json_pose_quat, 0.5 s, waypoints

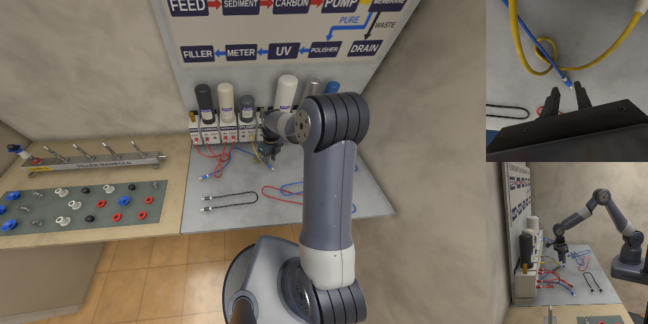R 480 243 55, -8 -13 -99, 87 -50 0, 31. Base. Head 23 54. Camera 8 183 678, 54 23 -81, 39 -92 0
{"arm": {"position": [0.480, 0.243, 0.055], "rotation": [0.036, 0.863, 0.499, -0.067], "gripper": 0.031}, "base": [0.000, 0.000, 0.000], "head": [0.403, 0.948]}

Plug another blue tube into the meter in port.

{"arm": {"position": [0.478, 0.239, 0.020], "rotation": [0.034, 0.863, 0.500, -0.064]}, "head": [0.400, 0.946]}
